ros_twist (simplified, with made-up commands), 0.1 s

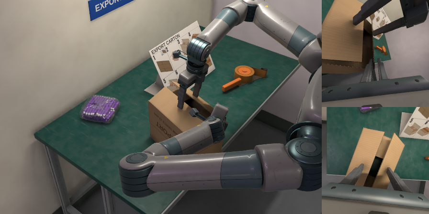R 562 -115 267, 13 -6 -99, -23 -97 2, 89. L 429 -104 259, 24 -86 -45, -16 -50 85, 16. Base. Camera 99 956 1204, 37 -67 -64, -88 -48 0

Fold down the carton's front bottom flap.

right_twist: {linear: {x: 0.000, y: 0.000, z: 0.000}, angular: {x: 0.00, y: 0.00, z: 0.00}}
right_gripper: {position: 0.088}
left_twist: {linear: {x: 0.009, y: 0.009, z: -0.021}, angular: {x: 0.04, y: -0.20, z: -0.13}}
left_gripper: {position: 0.016}
cmd_vel: {linear: {x: 0.000, y: 0.000}, angular: {z: 0.00}}
